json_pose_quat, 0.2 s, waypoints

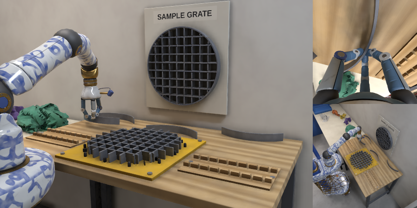R 635 203 44, 0 0 -100, -99 10 0, 1, tips 0 -12 146, 5 3 145, -5 3 145. Base. Camera -370 -757 354, 84 52 -18, 52 -85 -2
{"arm": {"position": [0.635, 0.203, 0.044], "rotation": [0.001, -0.670, 0.742, 0.000], "gripper": 0.001, "thumb": [0.000, -0.012, 0.146], "index": [0.005, 0.003, 0.145], "middle": [-0.005, 0.003, 0.145]}, "base": [0.000, 0.000, 0.000]}

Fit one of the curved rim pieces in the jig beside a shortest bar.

{"arm": {"position": [0.626, 0.198, 0.074], "rotation": [0.001, -0.671, 0.742, 0.000], "gripper": 0.009, "thumb": [0.000, 0.004, 0.136], "index": [-0.015, -0.008, 0.130], "middle": [0.013, -0.007, 0.131]}}
